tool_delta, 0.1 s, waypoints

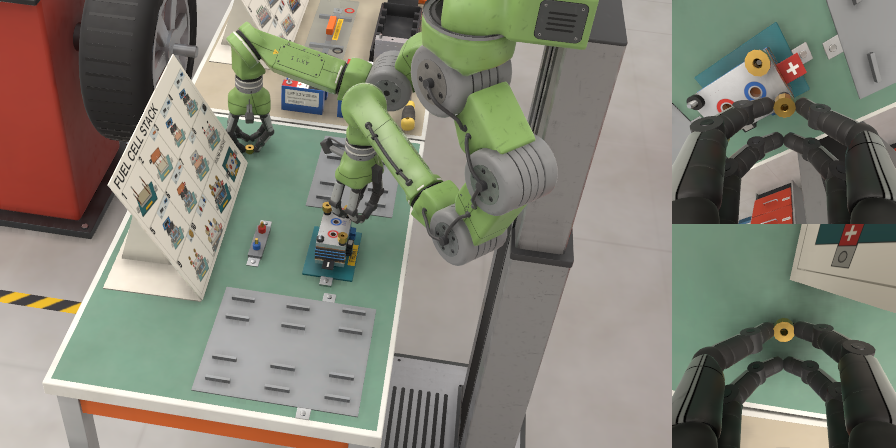R -132 1282 1668, -1 100 -1, -99 -1 -11, 15, tips 18 -15 147, 18 16 147, -18 5 143, -18 -8 144. L 99 1203 1356, 1 100 0, 64 -1 77, 18, tips 19 17 147, 18 -17 146, -18 -7 144, -18 7 143. Base. Camera 1296, 3 67 74, 100 -5 0

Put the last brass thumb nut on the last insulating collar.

R500500500501500500486t500509496i500487495m500498499r500502499 L508515500500501393504t500502500i500498500m500494501r500506501 B500500500
